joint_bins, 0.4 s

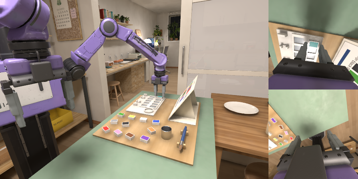R joints 135 12 62 81 104 103 -156, 489 -14 230, 0 0 -100, 0 -100 0, 94. L joints 152 32 -43 88 14 -59 -108, 374 632 49, 0 0 -100, 96 28 0, 40. Torso joints 675. Base. Camera 846 -93 371, -66 69 -31, 73 68 -5

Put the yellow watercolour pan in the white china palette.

128 127 128 127 128 128 128 255 142 91 142 181 128 150 145 109 128 128 128 128
